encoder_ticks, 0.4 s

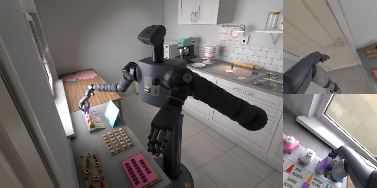R joints -24 42 59 65 67 -63 -46, 236 -754 98, 0 0 -100, 94 -33 0, 37, tips 16 20 124, 24 72 126, 7 72 125, -10 42 56, -22 42 51. L joints 70 71 -36 122 76 -97 42, 466 324 474, 0 0 -100, -100 0 0, 96, tips 15 12 123, 21 -106 124, 4 -106 125, -13 -107 122, -28 -104 102. Torso joints 802. Base. Camera 809 578 860, -64 -63 -44, -67 74 -7
1775,2530,2723,2789,2815,1332,1524,37,16,20,124,24,72,126,7,72,125,-10,42,56,-22,42,51,2849,2851,1634,3437,2907,941,2530,96,15,12,123,21,-106,124,4,-106,125,-13,-107,122,-28,-104,102,802,0,0,2048

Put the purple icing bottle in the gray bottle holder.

1798,2524,2704,2748,2817,1357,1490,22,16,34,121,23,64,124,6,65,123,-10,42,56,-21,41,51,2849,2851,1634,3437,2907,941,2530,96,15,12,123,21,-106,124,4,-106,125,-13,-107,122,-28,-104,102,802,0,0,2048
